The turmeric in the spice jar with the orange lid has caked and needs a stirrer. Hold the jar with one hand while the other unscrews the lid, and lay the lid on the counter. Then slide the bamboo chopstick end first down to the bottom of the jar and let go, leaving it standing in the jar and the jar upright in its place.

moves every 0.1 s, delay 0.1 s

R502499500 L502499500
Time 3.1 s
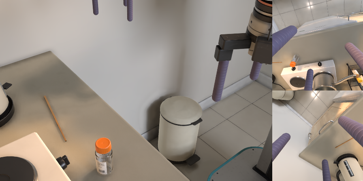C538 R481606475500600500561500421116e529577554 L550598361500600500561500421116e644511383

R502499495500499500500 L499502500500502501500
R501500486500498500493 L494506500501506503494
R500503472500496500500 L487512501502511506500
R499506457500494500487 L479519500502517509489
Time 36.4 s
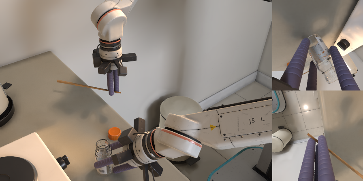C538 R477662446501599490469491405009e521579538 L476663375432568528435463433051e613585351

R502463463481516495500
R503460461480517494500
R503456460479517493500
R502453460479516492500
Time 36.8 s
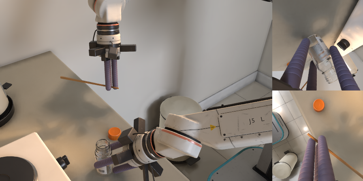C538 R477643427503591458442467425009e522580541 L476663375432568528435463433051e613585351

R502451461479515490500e498507497
R502450461480515489500
R502449461480514488500
R503449461479513487500
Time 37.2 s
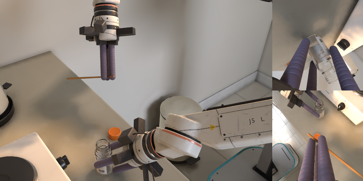C538 R477624412504576436424460448009e522581540 L476663375432568528435463433051e613585351

R502450462479512486500
R502454462479511484500
R503458462479510484500
R503465462480509484500
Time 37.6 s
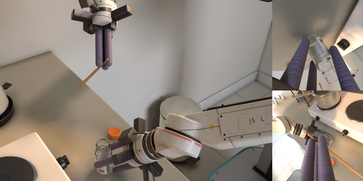C538 R477603395506552415409468474009e520582537 L476663375432568528435463433051e613585351

R502471463480508483500
R502479463480506483500
R502486464481505484500
R502493466485504487500
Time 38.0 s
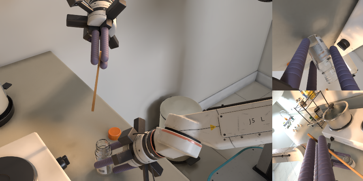C538 R477592379506524403401488491009e518589529 L476663375432568528435463433051e613585351

R502499470489502490500
R502503478493501494500
R502505486
R503502494499501500500
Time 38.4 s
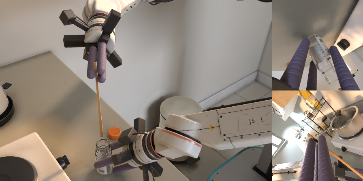C538 R477592367506509401400500494009e516598520 L476663375432568529435463433051e613585351

hold
R502499500500500500500
hold
hold
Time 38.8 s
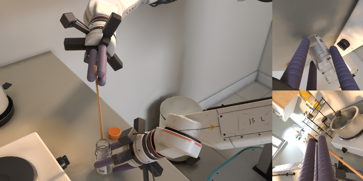C538 R477593367505509401400500495009e516599519 L476663375432568528435463433051e613585351

R502500499
R503503498
R503508498
R503513498
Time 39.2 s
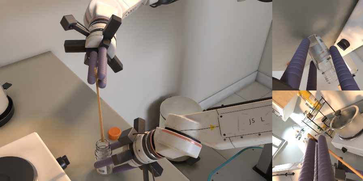C538 R478594366505509401400500495009e516600518 L476663375432568528435463433051e613585351

R502520500
R501526502
R501530503
R502531503
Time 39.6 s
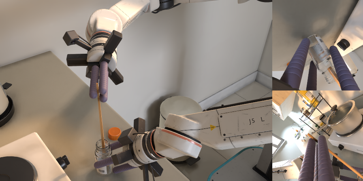C538 R478604366505509401400500495009e517605519 L476663375432568528435463433051e613585351

R502530503
R501527503
R501521503
R502514502
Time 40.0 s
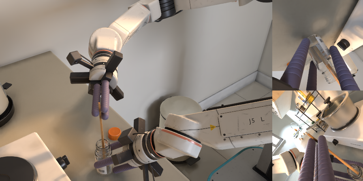C538 R478617368505509401400500495009e519613519 L476663375432568528435463433051e613585351

R502508501
hold
R502501500
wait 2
R501501500500500500521
